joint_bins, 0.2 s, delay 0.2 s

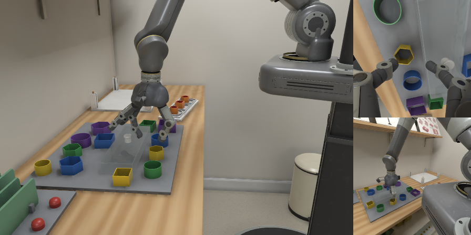R joints -21 39 15 117 -34 29 42, 466 268 94, 5 0 -100, 99 13 5, 56, tips 0 -40 176, 30 124 157, 0 39 178, -30 121 160. Torso joints 841. Camera -11 1010 472, 43 -83 -35, -89 -46 -1

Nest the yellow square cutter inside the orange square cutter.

116 138 133 106 124 145 118 94 128 128 128 128 128 128 128 128 128 128 128 128 128
